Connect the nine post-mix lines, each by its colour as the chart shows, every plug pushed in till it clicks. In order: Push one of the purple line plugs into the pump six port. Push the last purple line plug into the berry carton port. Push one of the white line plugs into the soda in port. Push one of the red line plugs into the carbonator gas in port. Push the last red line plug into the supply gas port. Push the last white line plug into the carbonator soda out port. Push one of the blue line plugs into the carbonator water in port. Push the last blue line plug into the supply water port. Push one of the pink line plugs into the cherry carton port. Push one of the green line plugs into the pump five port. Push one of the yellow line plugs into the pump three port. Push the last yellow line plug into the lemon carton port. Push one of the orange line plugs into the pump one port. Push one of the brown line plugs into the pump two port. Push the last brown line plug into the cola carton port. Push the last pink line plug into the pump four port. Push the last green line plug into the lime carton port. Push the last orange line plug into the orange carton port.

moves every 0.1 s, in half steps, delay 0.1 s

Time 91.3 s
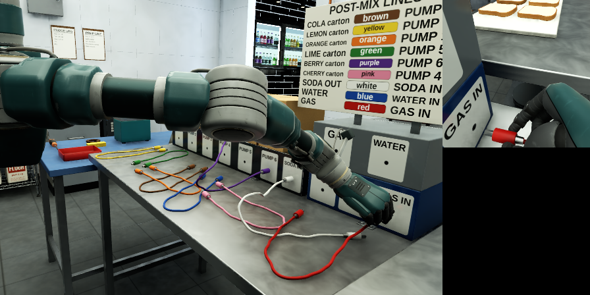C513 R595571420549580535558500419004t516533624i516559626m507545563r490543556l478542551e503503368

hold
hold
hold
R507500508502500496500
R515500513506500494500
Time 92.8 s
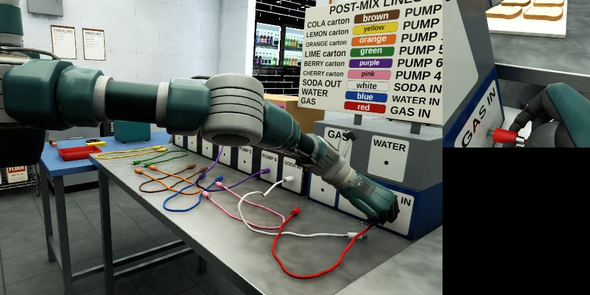C513 R600571423552577537558500418004t516533624i516559626m507545563r490543556l478542551e503506373

Rt503521492i504478490
Rt504528488i505471486
R501496508t505539480i506460476
R501496510500500500500t506540478i507460474
R501496512500502500500t507541478i509460475
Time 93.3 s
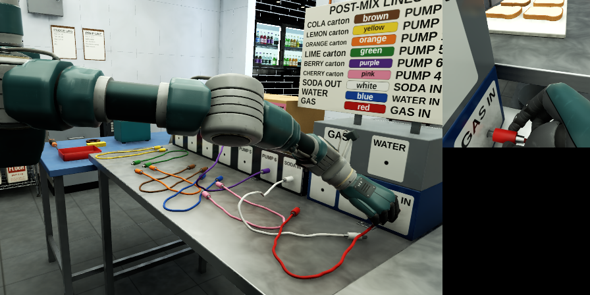C513 R600571423552577537558500418003t515534624i516559625m507545563r490543556l478542551e503506374

R503498516500506500500
R503498518500506500500i509459474
R501496518500506500500
R503496518502506498500
R503498520502506498500t508538479i510457473
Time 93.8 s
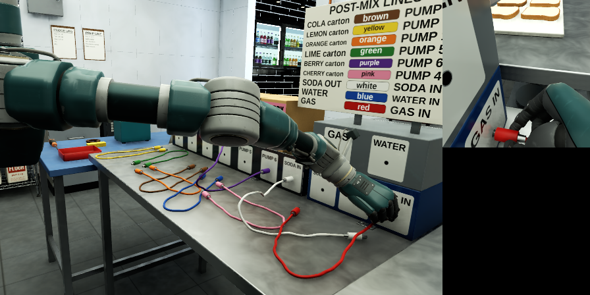C513 R601571425553578534554500416001t514536623i515561626m507545563r490543556l478542551e502508379

R503498518
R503498516t509536480
hold
hold
hold
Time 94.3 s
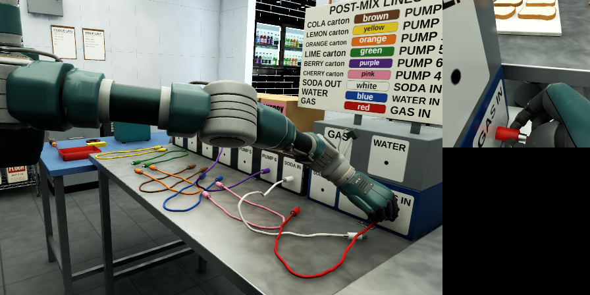C513 R601571426555577532551500414001t514538623i515562626m507545563r490543556l478542551e502509382

R497496508500498500500t507527487i508464482
R492496507t502510497i502487496
R492496507t500499500i500501500
R490492505
R476478494t500498500i500501500
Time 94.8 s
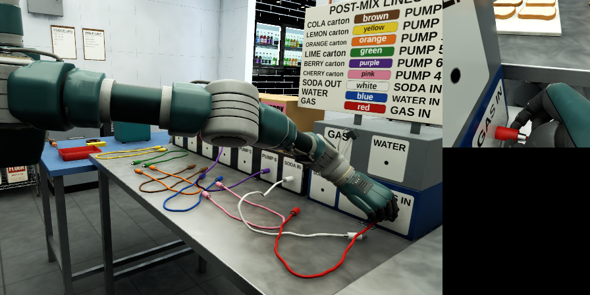C513 R601571426554578532551500414002t514537623i515564626m507545563r490543556l478542551e502508381

R457464481500496500500t500497500i500500499
R434452472500492500500t500492500i500501499m500500502r500499501l500499501
R416452474500486500500t500492501m500497504r500497503
R406464496502478500500t500493501i500501500m500499507r500498506l501498505
R399478521502474500500m500500504r500499504l501499503
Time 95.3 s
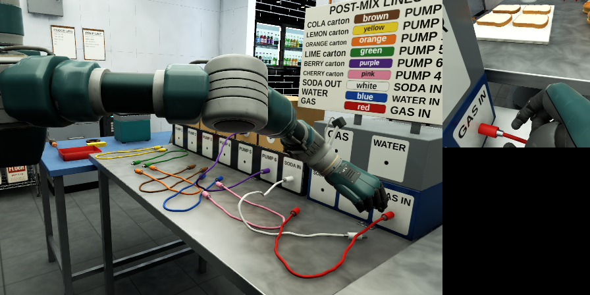C513 R589563422553577535556500417010t514531623i515568626m507544565r490541557l478541552e503498364

R399488541500474500500m500500503r500500503l501499506e494482466
R401494553500474500500m499500502r500500502e497486488
R406502559500474500500r500500502l500499504e500494500
R410510558500474500500m500500502r500500502l500500502e500498504
R420526556500476500500m500500502r500500502
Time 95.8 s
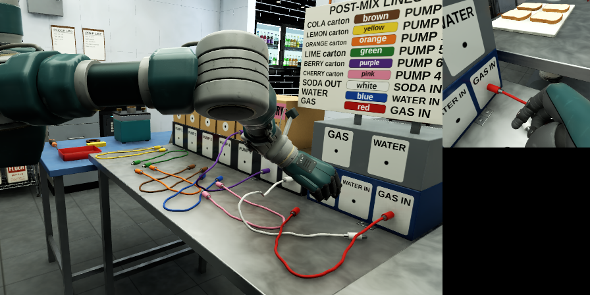C513 R564560433544577547573500432013t514527624i515568626m506543570r490540563l479539558e501493355

R435536549500480500500m500500502r500500502
R456540535500486502500m500500502r500500502
R475538522500492502500
R489524509500496500500m500501502
hold
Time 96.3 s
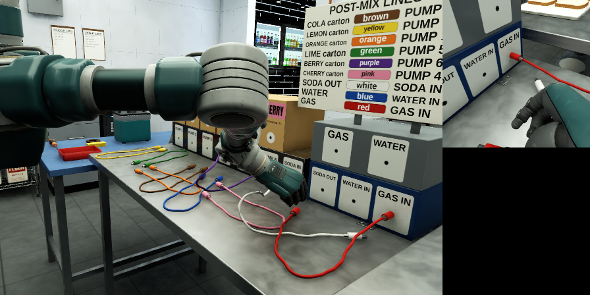C513 R549569444536577553583500444013t514527624i515568626m506542573r490540565l478539559e502497360

hold
hold
R505516514
R514534525
R514544527
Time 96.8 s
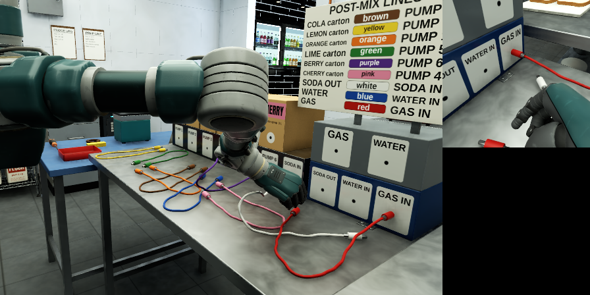C513 R550571445536577553583500444013t514527624i515568626m506543574r490540566l479539559e503499361

R509540517
R503530508502502500500
R500520504
R498514502
R498512500
